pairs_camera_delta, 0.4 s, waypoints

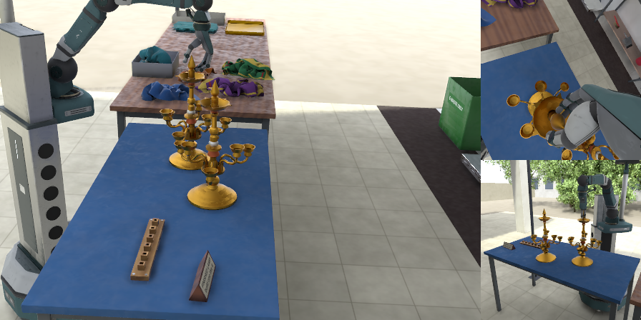R -184 -363 2006, -61 78 15, 73 47 50, 38, tips 15 20 124, 21 73 125, 4 73 125. Base. Camera 931, 4 -91 -42

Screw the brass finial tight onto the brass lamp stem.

position x=-1 y=+0 z=-2 rotation rx=+2.3 ry=-46.4 rz=-21.8 grip=+1 thumb thumb_x=+0 thumb_y=+0 thumb_z=+0 index index_x=-1 index_y=+1 index_z=+0 middle middle_x=+0 middle_y=-1 middle_z=+0 | base forward=+0 left=+0 turn_left=+0.0
